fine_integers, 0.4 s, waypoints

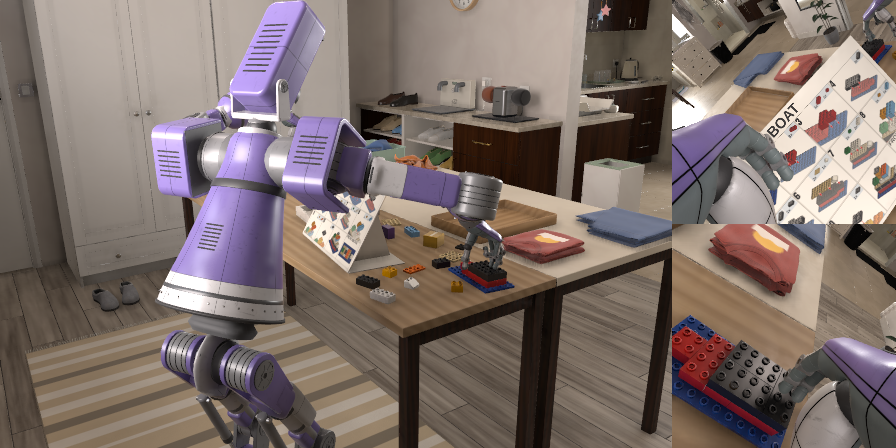R 487 -406 875, -10 8 -99, 76 -64 -12, 77, tips 15 1 124, 24 93 125, 6 93 126, -10 40 66. L 611 223 1114, 0 0 -100, -51 86 0, 46, tips 15 -17 124, 23 -78 125, 6 -78 125, -10 -41 66. Base. Camera -1073 -834 1498, 83 47 -30, 48 -88 -3
48672,-40606,87461,-27447,-12818,849,7695,1527,94,12432,2377,9277,12549,611,9300,12572,-978,4038,6593,61055,22303,111355,-8276,30277,-10,4625,1487,-1656,12408,2338,-7757,12501,594,-7805,12480,-1015,-4050,6590,0,0,0

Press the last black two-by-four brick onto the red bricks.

47785,-37942,88668,-26634,-14443,795,7850,1527,-6,12432,2374,9322,12550,641,9306,12571,-975,4042,6515,61053,22306,111315,-8279,30281,-9,4638,1493,-1633,12410,2338,-7770,12502,593,-7809,12476,-1014,-4050,6600,-10,-12,-2
